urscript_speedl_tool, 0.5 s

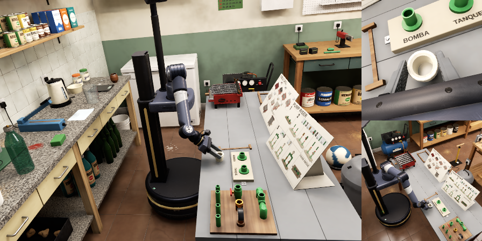R 124 862 1293, 75 64 -13, -17 0 -99, 50. Base. Camera 914, -5 44 90, 99 10 0

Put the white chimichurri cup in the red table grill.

speedl(in_tool([0.074, -0.105, -0.047, 0.12, 0.00, -0.10]), a=5)
rq_move(162)
set_base([0.000, 0.000, 0.000])
